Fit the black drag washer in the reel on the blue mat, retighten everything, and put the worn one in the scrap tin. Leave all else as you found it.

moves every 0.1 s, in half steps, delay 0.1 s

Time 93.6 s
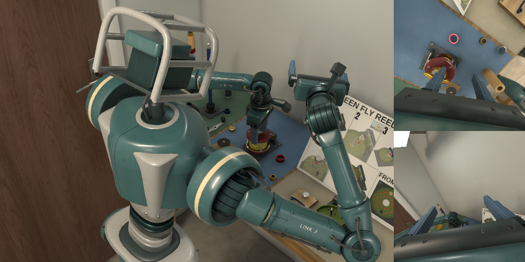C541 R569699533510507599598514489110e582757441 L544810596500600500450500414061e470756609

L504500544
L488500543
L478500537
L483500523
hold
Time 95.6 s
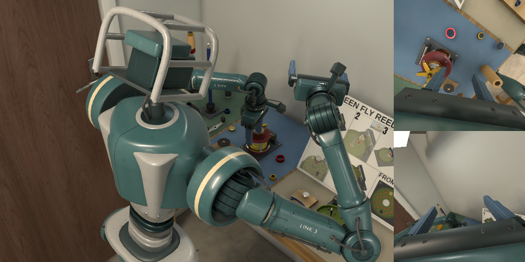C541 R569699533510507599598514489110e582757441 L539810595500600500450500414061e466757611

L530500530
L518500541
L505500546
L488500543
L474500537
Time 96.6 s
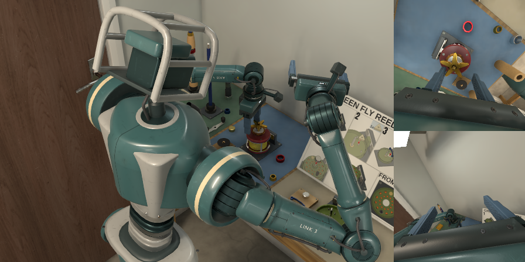C541 R569699533510507599598514489110e582757441 L537810608500600500450500414062e461754614

L480500461
L496500456
L511500455
L526500461
L536500474
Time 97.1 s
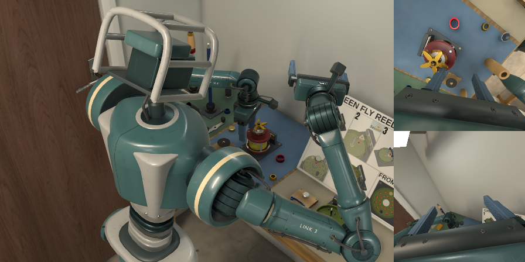C541 R569699533510507599598514489110e582757441 L533809598500600500450500414062e460757613

L543498490
L546498505
L541498520
L530500530
L518500541
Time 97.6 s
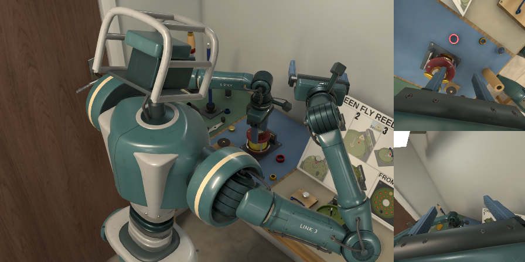C541 R569699533510507599598514489110e582757441 L544809596500600500450500414061e470756609

L506500544
L489500545
L480498541
L483498525
hold
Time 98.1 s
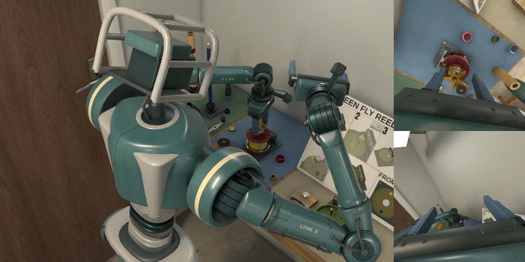C541 R569699533510507599598514489110e582757441 L544809607500600500450500414062e469755611

hold
hold
hold
L500500500500500500460
L500500500500500500460
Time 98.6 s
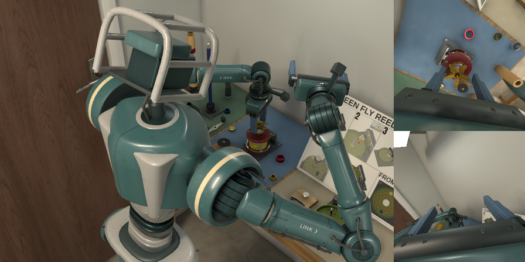C541 R569699533510507599598514489110e582757441 L543809608500600500450500414062e468754611

L500500500500500500460
L500500500500500500490
L500500500500492500490
L502500500500456500490
L502500500500416500500
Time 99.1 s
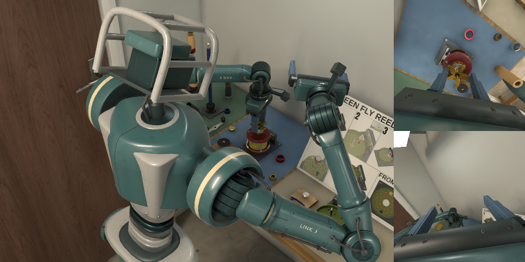C541 R569699533510507599598514489110e582757441 L543809608500600500451500413049e468755611

L504500498502396502500
L504500498502398502500
L502498500500436500500
L500494500500476500500
hold
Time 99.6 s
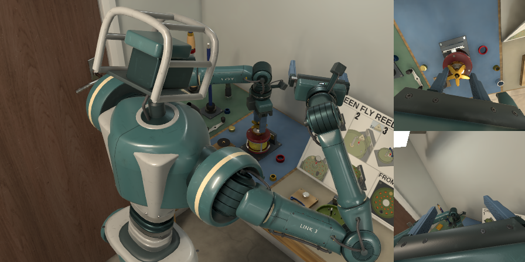C541 R569699533510507599598514489110e582757441 L544809608500600500526500403049e469757610

hold
hold
L500474500
L496450498500504500500
L475446487500526500500
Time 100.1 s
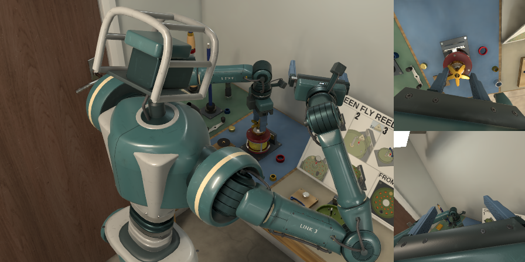C541 R569699533510507599598514489110e582757441 L544806608500600500527500404049e469756610

L449458475498550500500
L430480464498570500500
L422504460498578500500
L418536457498580500500
L424562460498578500500
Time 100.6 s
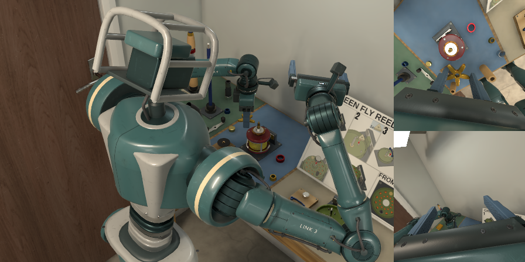C541 R569699533510507599598514489110e582757441 L530798601501600500480500402049e457753616

L432584462500570502500
L442596469500558502500
L457594478498542500500
L471590484498528500500
L486578493500514500500
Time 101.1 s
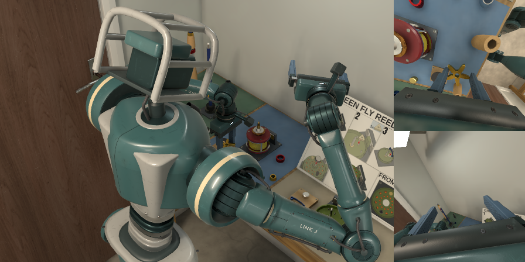C541 R569699533510507599598514489110e582757441 L514820592500600500429500430049e442759615

L496564498
L500544500
L500526500
L500512500
hold
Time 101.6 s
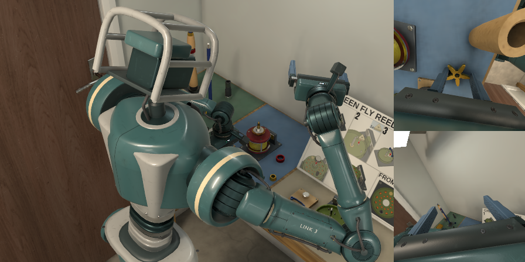C541 R569699533510507599598514489110e582757441 L512835592500600500425500434049e442765613

hold
R493518522488500501460 L500502500500500500515
R483540545476500501460 L500498500
R474560571462502500460 L500476500
R467576584452502501460 L500450502500498498500
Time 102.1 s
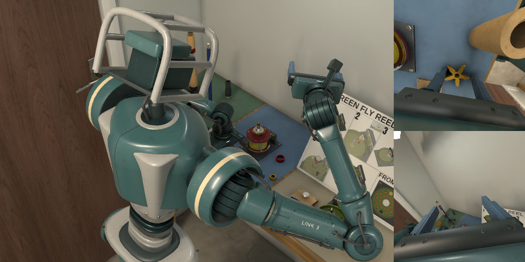C541 R567703538510515598598514488097e584754444 L512835591500600500425500434062e442765613

R463584592448500503460 L495430510498494494500
R463588596446500503460 L489424519497488488494
R461586596444500501464 L474430543493472476500
R459584594444500501500 L460438566488458461500
R459584592446500503500 L451442579481452453500
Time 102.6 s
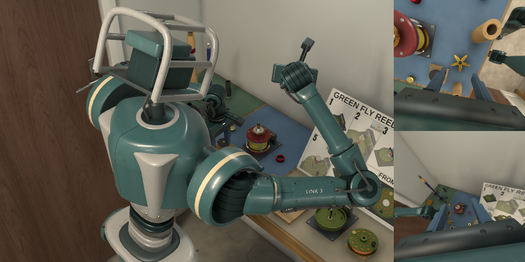C541 R557725563510559580598507483052e587742474 L509818596511599498433506426058e431757616

R461588590450500503500 L449442583475450450500
R467590582458500502500 L451444579473452452500
R474594577466498502500e449512579 L454444576471456454500
R480596565476498503500e457524558 L464456562476466465500
R485600557486500501500e464532540 L475468545483476475500
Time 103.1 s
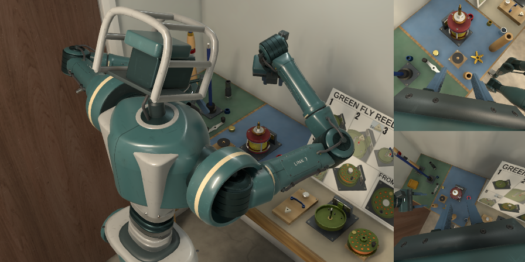C541 R548749585508587548598501482034e576737501 L496803617553584491474506404058e396736609

R491602552494500502500 L489484521491488487500
R493602548498500502500
R495604546 L500502500
R497604546
R496604544
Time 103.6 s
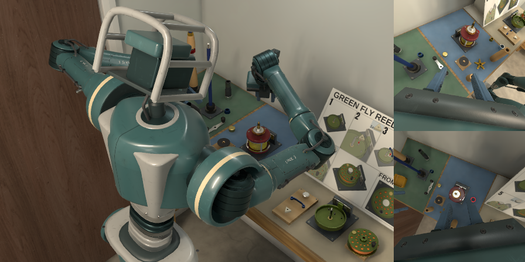C541 R545776599508591541598500482034e567747509 L493799623564577491485500401058e391730606

R496600542
R496582534
R497558524
R497530512
R500510504
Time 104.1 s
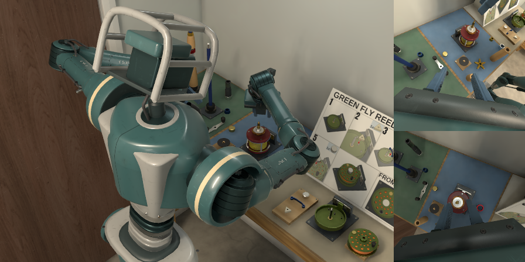C541 R544798608508591541598500482034e559755513 L493799623564577491485500401058e391730606

hold
hold
R496522506
R491544510
R487554509
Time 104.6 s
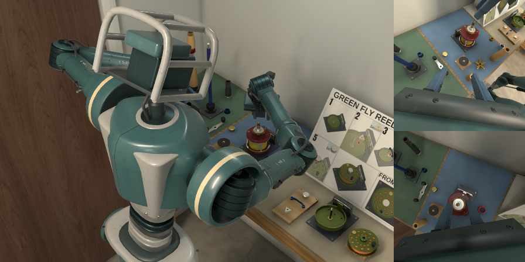C541 R543803610507591541598500482034e558756513 L493799623564577491485500401058e391730606

R492550508
R496542504
R498532502
R498518500
R500506500
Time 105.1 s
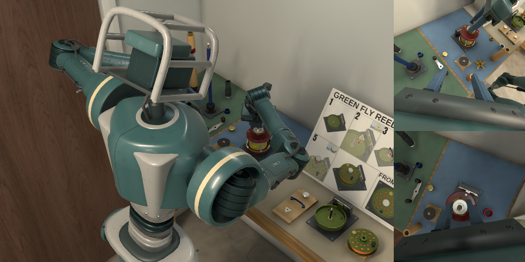C541 R541814611507591541598500482034e554760514 L493799623564577491485500401058e391730606

hold
hold
R500500500500500500466
hold
hold
hold
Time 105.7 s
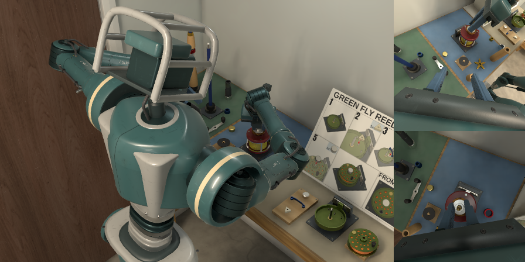C541 R541814611507591542598500482020e554761514 L493799623564577491485500401058e391730606

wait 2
R500498500
R500484500
R500466500
R500458500
R500458500
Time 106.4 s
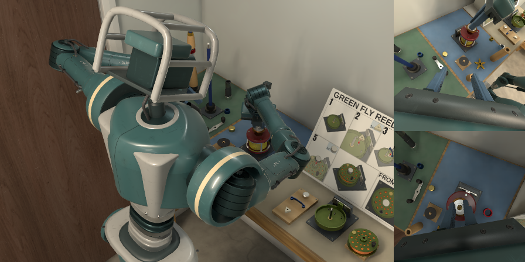C541 R541811611507591542598500482019e555759514 L493799623564577491485500401058e391730606

R500460500
R500464500
R500478500
hold
hold
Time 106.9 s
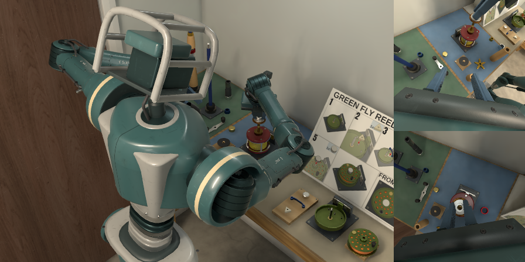C541 R541801611508591541598500482019e557755515 L493799623564577491485500401058e391730606

hold
R495480490500494500500 L521488479492516494500
R489462475498486500500 L545476456487532485500
R479462451498470500500e536504468 L566466436483546475500
R468476428498456500500 L578458424480552467500
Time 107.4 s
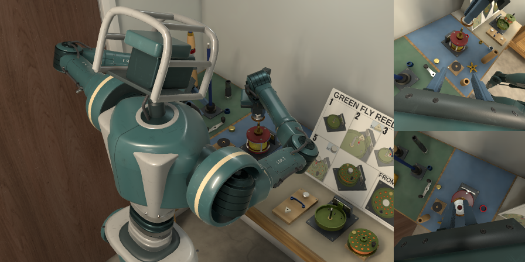C541 R540796607505591541599500490019e559754513 L499796617566571476470496405058e393733608

R465484418498450500500 L585454419478552459500
R463486418498448500500 L585454419480548457500
R468488428500456502500 L576474424484536463500
R475490445502466502500 L570494432489522473500
R486494469500480502500 L555508447495510488500
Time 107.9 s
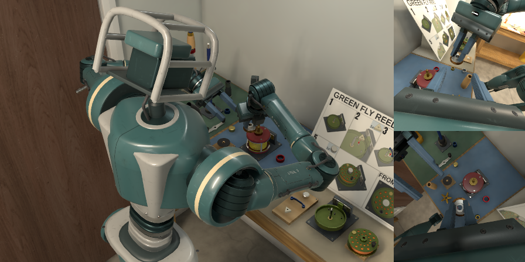C541 R531791587487591540595500531019e570757500 L520786596567541438433498426058e409750613

L540514462498502496500
L521512481
hold
hold
hold
L506508494
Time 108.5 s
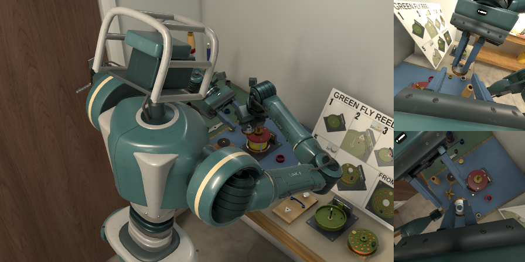C541 R530791585484591539593500537019e572757497 L527788589567537436431500428058e417757613

L513514485
L517516481
L519512481
L519510483e518504503
L515508485
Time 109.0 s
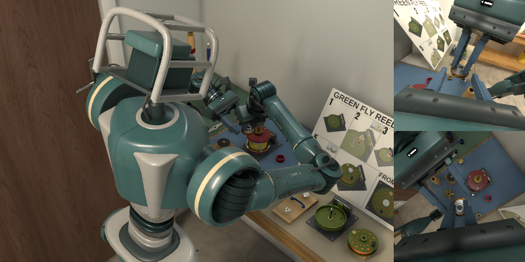C541 R530791585484591539593500537019e572757497 L531791585567537436431500428058e420760613

L509506490
hold
hold
hold
L504500498
L506502496500500500460
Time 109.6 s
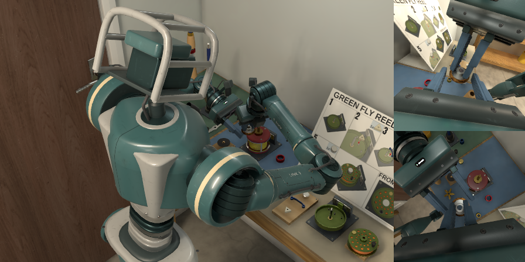C541 R530791585484591539593500537019e572757497 L533792583567537436431500428058e422760613

L504502496500500500460
L500502498500500500460
L500500500500500500460
L500502502500500500490
L500510502500500500490
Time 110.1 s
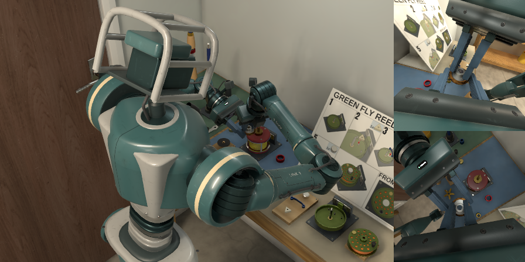C541 R530791585484591539593500537019e572757497 L534793582567537436431500428045e423760613

L496520504500500500490
L481516517
L462508534
L443502553500498504500
L432502564501494510500
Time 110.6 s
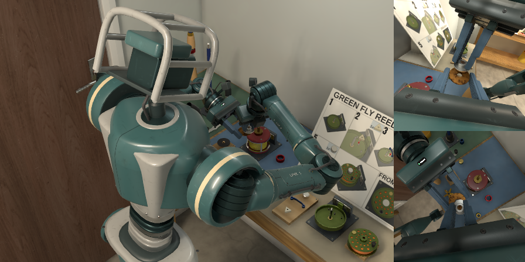C541 R530791585484591539593500537019e572757497 L530796586567537436431500428045e419760613

L421508578503484524500
R502500496 L415516585502472540500
R517500483500506500500 L411522589501460550500
R534500466500514500500 L407526593503450554500
R549500453500518500500 L404528597505444552500
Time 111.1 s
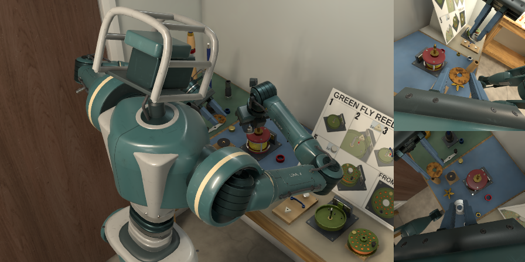C541 R531791584485591539594500535019e573758496 L508799607566556450449484415045e404746612

R555500445500520500500 L404528597507438546500
R559500443498522500500 L404528599510434541500
R559502441498522500500 L404524599510430535500
R559502441500522500500 L402524599513428527500
R559500443500520498500 L400522601517426521500
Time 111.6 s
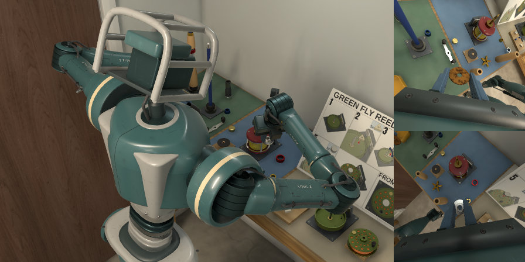C541 R546791569493591541599500517019e580758479 L483806634555583491512481403045e392731607

R549500455500518498500 L404518599519426513500
R534500468500514500500 L411516591520430507500
R519500481 L428514574516446503500
L451510551512462499500
L474506527508480498500
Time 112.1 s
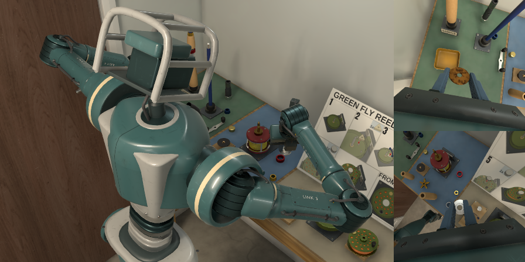C541 R557791559499591542600500503019e583758466 L459811658538586534569498427045e387723603

hold
hold
hold
L513518517
L524540535500504500500
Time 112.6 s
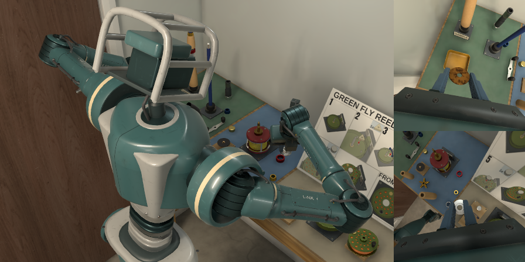C541 R557791558499591542600500503019e583758466 L456812662535585540575500433045e387723603

L529556546498506500500
L530562544500506500500
R500500500 L520562529
L509558513502502500500
L500546504
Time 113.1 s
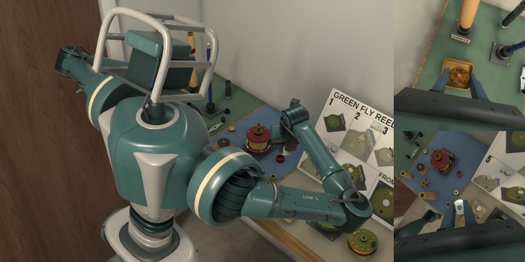C541 R557791559499591542600500503019e583758466 L463826671537585538572500431045e395738608

L498530500e514512507
L500514500
hold
hold
hold
